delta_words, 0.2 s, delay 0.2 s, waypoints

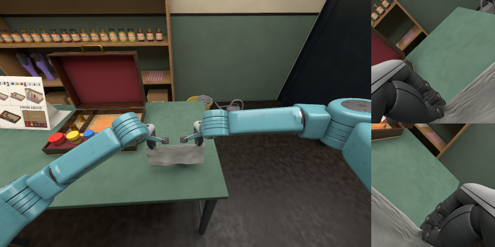R 53 447 379, -1 100 0, -9 0 100, 0, tips 14 41 122, 22 50 125, 8 52 127. L -134 448 363, 1 100 0, 9 0 -100, 0, tips 13 -42 123, 22 -51 126, 4 -55 123. Base. Head -5 42. Camera 595, 0 67 74, 100 0 0

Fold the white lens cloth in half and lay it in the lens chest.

R right 3 up 26 away 1 tipaway 0t504524489i496481491m497487493 L left 2 up 25 away 1 tipaway 1t505473487i497522489m500505498 B500500500 E501500
